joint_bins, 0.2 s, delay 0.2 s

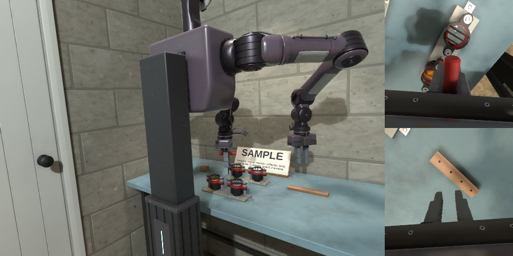R joints 89 52 -120 101 -61 -6 89, 440 -269 146, 0 0 -100, 74 -67 0, 20. L joints 80 5 -115 117 -71 -21 136, 234 -6 147, 0 0 -100, -90 -43 0, 13. Torso joints 884. Base. Camera -600 -560 439, 74 67 -11, 66 -75 -7

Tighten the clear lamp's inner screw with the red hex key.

127 128 128 127 129 128 128 46 127 128 128 127 128 128 143 0 129 128 128 128
